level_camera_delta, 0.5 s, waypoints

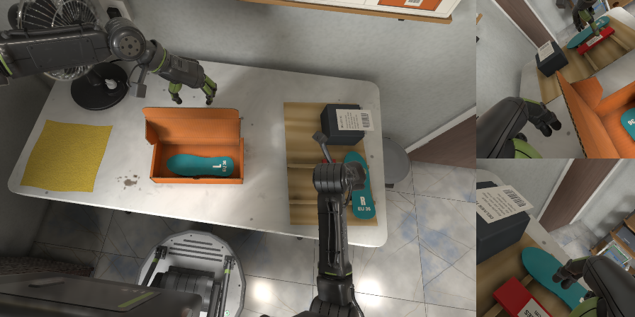R 299 723 215, -2 99 11, 97 -1 26, 84, tips 15 -3 124, 24 96 125, 6 96 125, -10 41 66, -21 39 59. L -113 582 385, -1 100 0, -100 -1 -10, 62, tips 15 -8 124, 24 -86 125, 6 -86 126, -10 -40 66, -21 -40 60. Base. Camera 809, 1 94 35, 100 -1 0

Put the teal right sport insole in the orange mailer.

R593513497497531501501t500500500i500500500m500500500r500500500l501500499 L500500500500500500501i500500500m500500500r500500499l500500500 B500500500
